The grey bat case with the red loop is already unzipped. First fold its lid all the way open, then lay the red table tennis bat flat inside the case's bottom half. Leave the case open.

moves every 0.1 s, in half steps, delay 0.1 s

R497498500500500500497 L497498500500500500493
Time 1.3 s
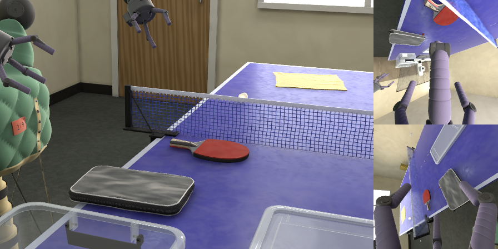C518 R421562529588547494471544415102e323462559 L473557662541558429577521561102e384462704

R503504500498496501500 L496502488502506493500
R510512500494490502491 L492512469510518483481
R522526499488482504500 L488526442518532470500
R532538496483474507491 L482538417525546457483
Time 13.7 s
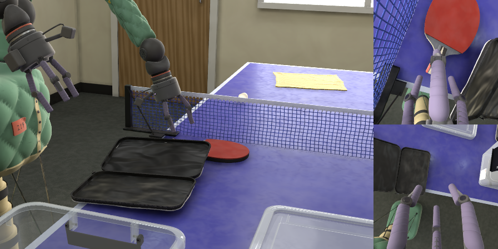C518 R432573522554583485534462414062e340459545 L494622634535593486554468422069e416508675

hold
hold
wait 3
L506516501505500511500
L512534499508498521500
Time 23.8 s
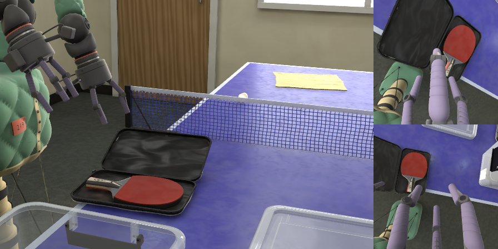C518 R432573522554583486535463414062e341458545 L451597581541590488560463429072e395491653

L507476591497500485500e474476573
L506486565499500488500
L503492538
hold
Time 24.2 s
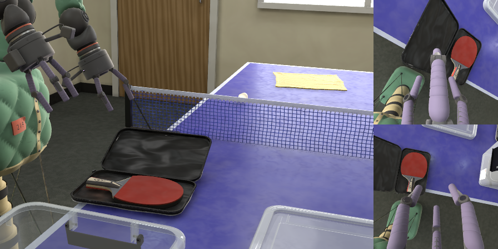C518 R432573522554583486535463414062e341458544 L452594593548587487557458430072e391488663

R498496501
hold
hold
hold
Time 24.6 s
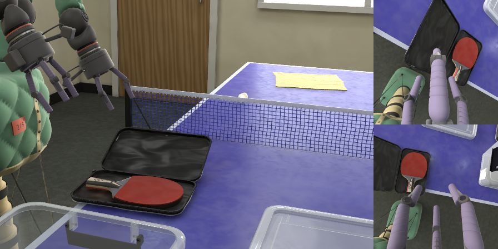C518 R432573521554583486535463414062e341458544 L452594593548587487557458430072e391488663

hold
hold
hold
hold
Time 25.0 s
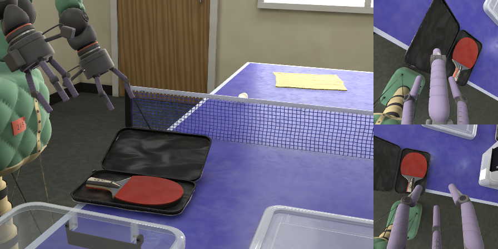C518 R432573521554583486534462414062e341458545 L452594593548587487557458430072e391488663

hold
hold
hold
hold
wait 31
done
